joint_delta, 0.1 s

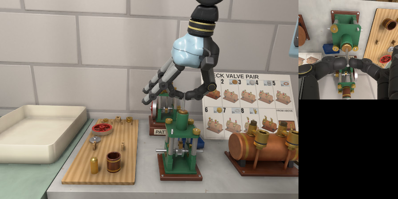R joints -54 35 -9 133 -44 -3 -19, 438 370 234, 21 15 -97, -35 93 7, 2, tips 0 -15 157, 30 106 172, 0 11 160, -30 106 172. Torso joints 773. Base. Camera -63 310 376, 91 29 -29, 32 -95 4

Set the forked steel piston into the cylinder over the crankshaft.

R490509489499504491500498t500504498i500502499m500494496r500502499 B500500500
